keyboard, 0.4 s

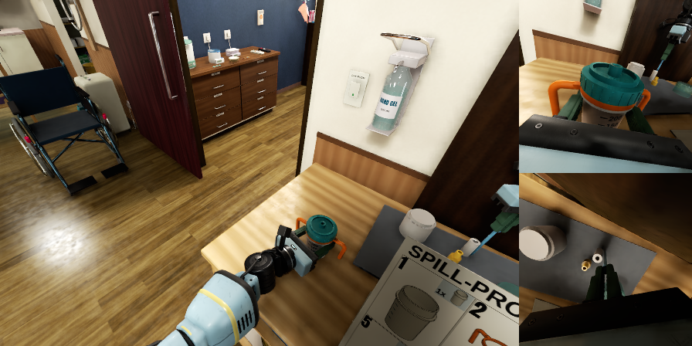R 611 485 382, -2 100 1, 100 2 -9, 6. L 171 559 407, 81 11 57, 58 -1 -82, 65. Base. Camera 621, 0 63 78, 100 0 0

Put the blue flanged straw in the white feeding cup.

R> r18 x2 L> x10
